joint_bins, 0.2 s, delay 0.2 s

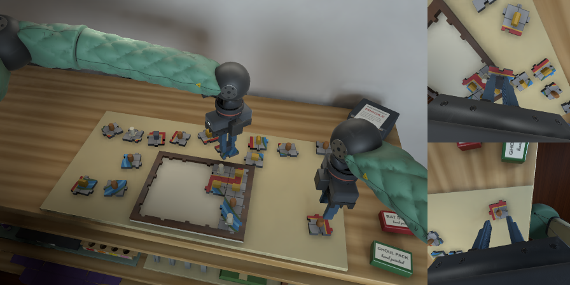R joints 124 81 -116 126 -82 92 -58, 573 -456 96, 0 0 -100, -98 -21 0, 34. L joints 106 10 -101 95 -76 81 -54, 704 -189 91, 0 0 -100, 69 -72 0, 15. Torso joints 502. Camera 77 -316 733, 69 18 -70, 27 -96 2

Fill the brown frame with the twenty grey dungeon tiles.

128 128 128 128 128 128 128 78 136 127 125 148 130 120 205 0 127
